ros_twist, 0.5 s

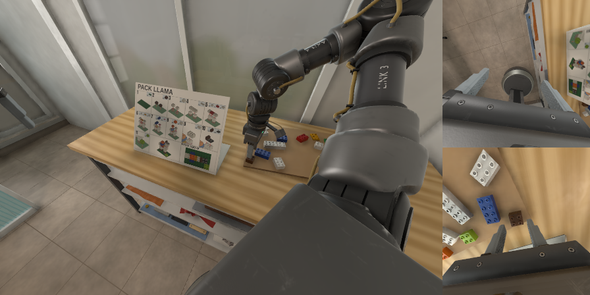R 368 -420 70, 0 0 -100, -38 93 0, 45. L 608 169 303, 0 0 -100, 0 -100 0, 110. Base. Head -39 43. Camera 114 -53 488, 57 -46 -68, -63 -78 0

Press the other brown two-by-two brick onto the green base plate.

right_twist: {linear: {x: 0.001, y: -0.001, z: -0.068}, angular: {x: 0.00, y: 0.00, z: -0.02}}
right_gripper: {position: 0.045}
left_twist: {linear: {x: 0.000, y: 0.000, z: 0.000}, angular: {x: 0.00, y: 0.00, z: 0.00}}
left_gripper: {position: 0.110}
cmd_vel: {linear: {x: 0.000, y: 0.000}, angular: {z: 0.000}}
head: {pan: 0.00, tilt: 0.00}
